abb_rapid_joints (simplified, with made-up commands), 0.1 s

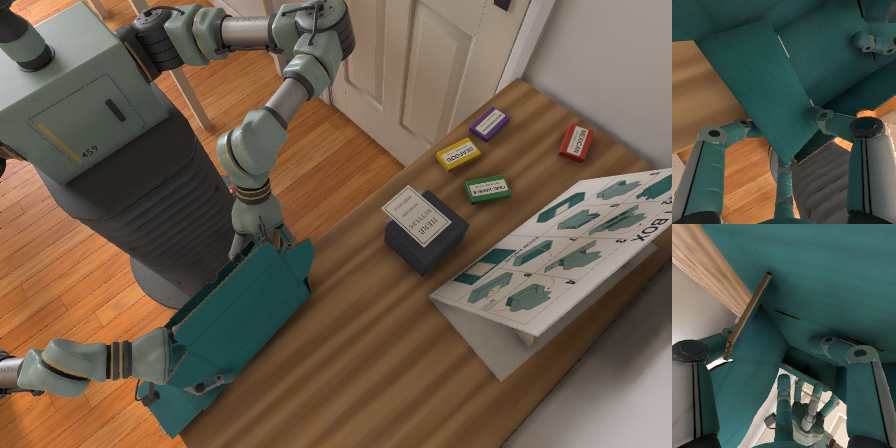R joints 62 40 -54 101 -112 60 50, 595 -63 47, 40 76 -51, -91 38 -14, 73, tips 0 -53 147, 26 24 145, -39 22 146. L joints 103 40 -97 114 -112 78 -29, 506 98 52, 26 -31 -91, 9 -93 34, 54, tips 0 37 145, 15 -25 142, -34 -19 146. Torso joints 204. Base. Camera 854 57 804, -37 23 -90, 65 76 -7
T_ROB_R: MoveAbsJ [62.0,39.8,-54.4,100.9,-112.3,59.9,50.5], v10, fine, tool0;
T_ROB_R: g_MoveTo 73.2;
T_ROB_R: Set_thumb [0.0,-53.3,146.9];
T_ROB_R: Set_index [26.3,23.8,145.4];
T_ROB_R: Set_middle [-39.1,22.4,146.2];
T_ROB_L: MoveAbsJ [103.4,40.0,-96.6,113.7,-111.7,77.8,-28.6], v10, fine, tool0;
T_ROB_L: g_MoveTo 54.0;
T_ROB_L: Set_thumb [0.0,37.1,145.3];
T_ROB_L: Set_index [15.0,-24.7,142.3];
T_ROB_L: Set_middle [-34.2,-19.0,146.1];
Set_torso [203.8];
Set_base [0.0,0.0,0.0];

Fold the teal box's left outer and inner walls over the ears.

T_ROB_R: MoveAbsJ [60.5,40.0,-55.0,102.4,-113.3,59.2,51.0], v150, fine, tool0;
T_ROB_R: g_MoveTo 76.8;
T_ROB_R: Set_thumb [0.0,-19.3,140.0];
T_ROB_R: Set_index [65.3,37.8,142.4];
T_ROB_R: Set_middle [-39.5,22.5,146.2];
T_ROB_L: MoveAbsJ [106.6,36.2,-99.4,110.5,-113.1,82.1,-31.0], v200, fine, tool0;
T_ROB_L: g_MoveTo 39.3;
T_ROB_L: Set_thumb [0.0,21.6,141.5];
T_ROB_L: Set_index [13.0,-7.7,139.2];
T_ROB_L: Set_middle [-12.0,-6.9,137.9];
